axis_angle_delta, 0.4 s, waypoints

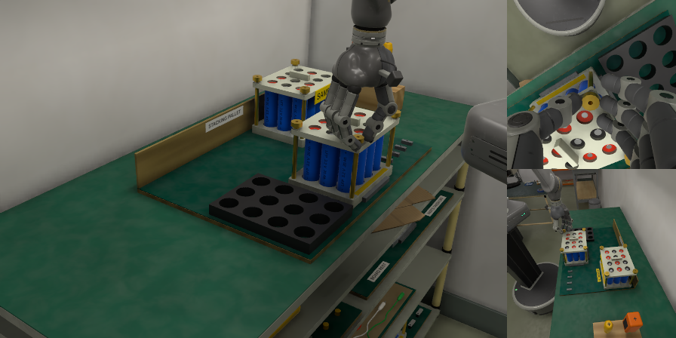R 405 147 176, 0 0 -100, 16 99 0, 22, tips 0 -24 176, 30 20 178, 0 21 178, -30 19 178. Base. Camera -393 843 623, 77 -45 -45, -50 -87 2

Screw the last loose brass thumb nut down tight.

position: 0.0 0.0 0.0; gripper: 0.5; thumb: 0.0 1.5 -0.5; index: 0.0 -0.5 -0.2; middle: 0.0 -0.7 -0.2; ring: 0.0 -0.6 -0.2
base: 0.0 0.0 0.0
